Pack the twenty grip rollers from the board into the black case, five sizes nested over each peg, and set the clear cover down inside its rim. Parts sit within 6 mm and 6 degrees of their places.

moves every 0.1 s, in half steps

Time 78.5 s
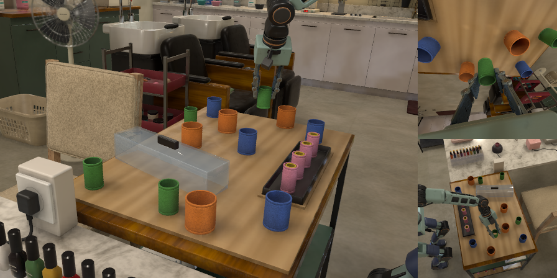C522 R551575539499589546400499501039e618466478

R556490408e537448444
R557496410e534454442
R555500411
R556500408497500499500
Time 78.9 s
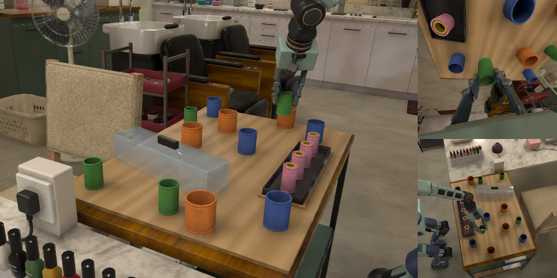C522 R563574519499589546400499500039e625455464

R556500408
R554502409
R549504420498498497500
R542504432
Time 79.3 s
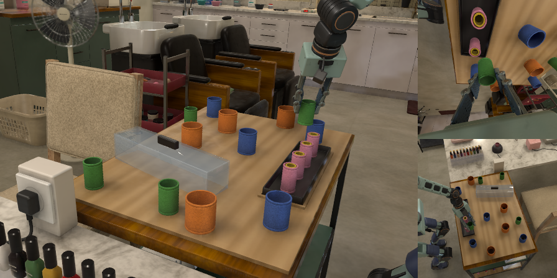C522 R574574501499589546400500498039e632448450

R530508448497500499500
R518510467
R508512486
R502512496
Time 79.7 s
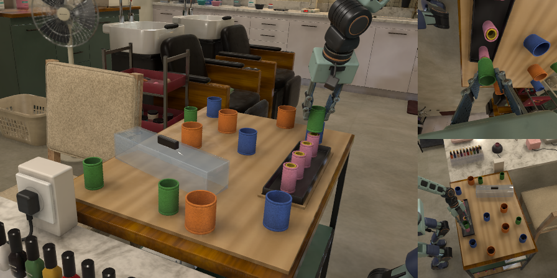C522 R578576495499589545400500498039e634447445

R499508498
hold
R500500500
hold
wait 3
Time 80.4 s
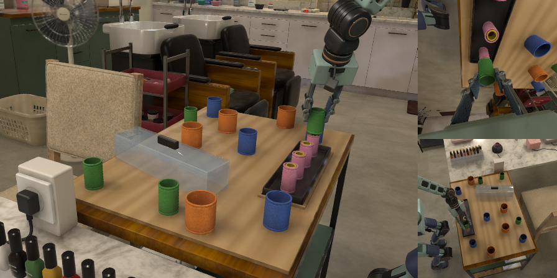C522 R578577495499589545400500498039e633447446

R500502500502500499500
R500504500
R500506500
R500508500
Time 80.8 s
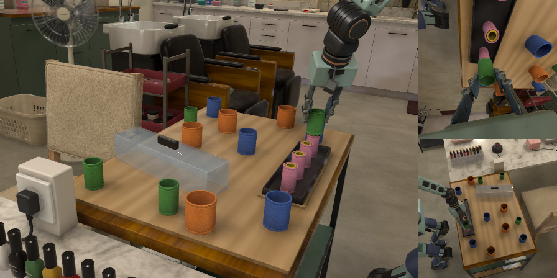C522 R578577495500589546400500498039e632447446

R500512500
R500516500
R500526500
R500536500e479514535
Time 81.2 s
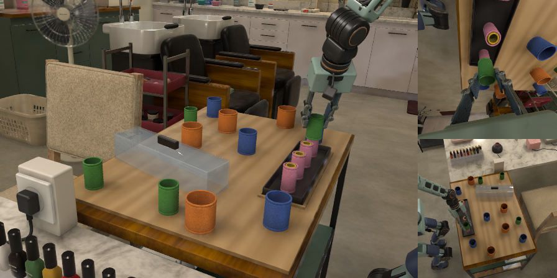C522 R578582495500589546400501498039e630448449

R499544498
R498546501
R497540499
R499532498
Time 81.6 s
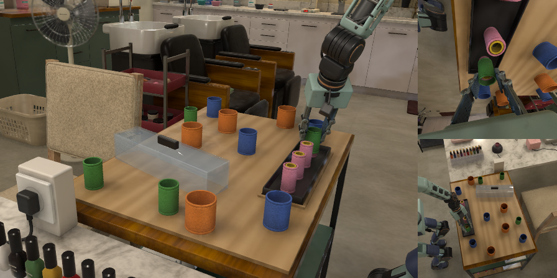C522 R577591495500589546400501499039e623453457

R502520499
R500510500
R500506500
hold
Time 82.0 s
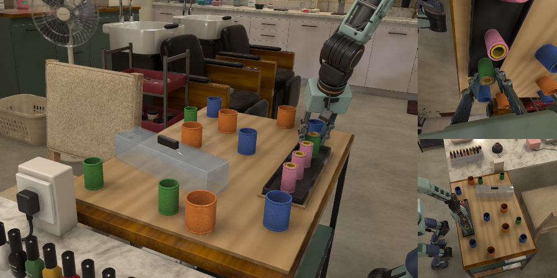C522 R577594495500589546400500498039e621454460

hold
hold
R500500500500500500513
hold
hold
